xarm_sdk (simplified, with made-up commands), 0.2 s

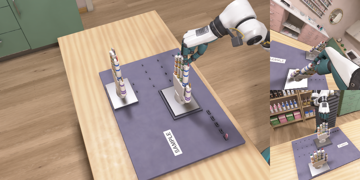R 563 -432 1117, 18 -9 -98, 83 -51 21, 0, tips 12 45 122, 17 54 126, 6 45 63, -10 43 56, -22 42 50. Base. Camera 1007 100 1783, -26 -60 -76, -87 49 -9
arm.set_servo_cartesian([563.3, -432.2, 1117.2, 168.2, -0.9, 58.6])
arm.set_gripper_position(0)
arm.move_thumb(12.0, 44.9, 121.7)
arm.move_index(17.2, 53.5, 126.0)
arm.move_middle(6.2, 45.4, 62.8)
arm.move_ring(-10.0, 43.1, 56.0)
arm.move_little(-22.0, 41.7, 50.4)
base.move(0.0, 0.0, 0.0)

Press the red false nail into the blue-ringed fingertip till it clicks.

arm.set_servo_cartesian([562.6, -432.7, 1115.3, 168.3, -0.9, 58.6])
arm.move_thumb(19.2, 65.7, 111.7)
arm.move_index(21.6, 25.9, 112.2)
arm.move_middle(6.2, 44.6, 63.6)
arm.move_ring(-10.1, 42.9, 55.9)
arm.move_little(-21.6, 41.7, 50.3)
base.move(0.2, -0.2, 0.0)
